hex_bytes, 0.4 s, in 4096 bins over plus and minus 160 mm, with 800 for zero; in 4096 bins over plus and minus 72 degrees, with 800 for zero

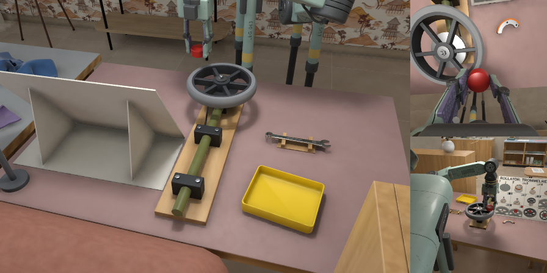R -33 474 924, 1 100 0, -94 1 35, 42. Base. Camera 1459, -2 66 75, 100 3 0

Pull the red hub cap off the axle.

67AAB8B0C7FB7FF861BA0800800800
